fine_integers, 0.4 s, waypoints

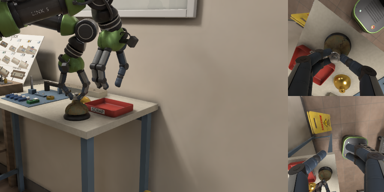R 457 -364 1054, -7 -1 -100, -98 -16 7, 45, tips 0 -31 146, 12 30 146, -12 30 146. L 497 -113 960, 8 -7 -99, -63 77 -11, 15, tips 0 16 144, 12 -17 146, -12 -16 146. Base. Camera 12 -927 1196, 70 68 -24, 70 -71 4
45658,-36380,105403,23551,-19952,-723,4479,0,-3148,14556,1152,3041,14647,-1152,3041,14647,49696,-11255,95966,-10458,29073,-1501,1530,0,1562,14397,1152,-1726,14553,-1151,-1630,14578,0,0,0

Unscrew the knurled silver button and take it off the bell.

45699,-36390,105397,23548,-19781,-686,4546,0,-3126,14524,1152,3076,14645,-1152,3076,14645,49553,-11678,95766,-21629,21722,-1060,75,0,-775,13211,1151,157,13779,-1151,103,13869,-8,40,2
